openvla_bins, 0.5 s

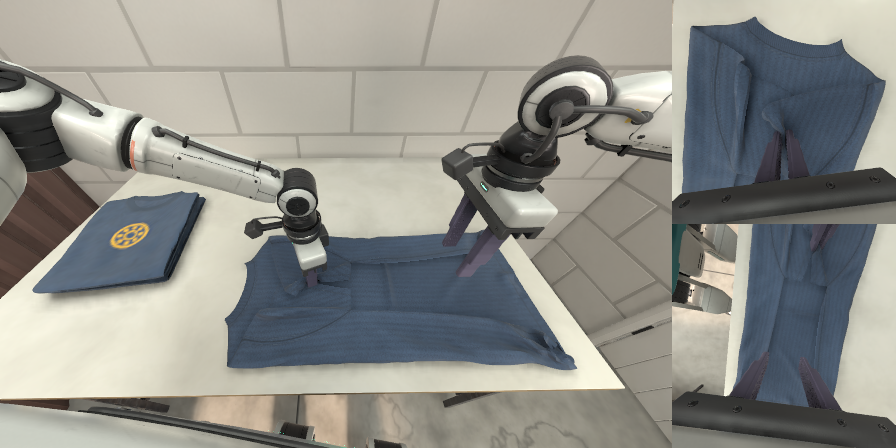R 221 56 406, 0 70 72, -3 -72 70, 55. L -61 131 540, 0 70 72, -36 -67 65, 10. Base. Head 8 46. Camera 502, 0 -70 -72

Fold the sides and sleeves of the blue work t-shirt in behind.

128 128 128 128 128 128 110 127 127 129 128 128 128 10 128 128 128 128 128
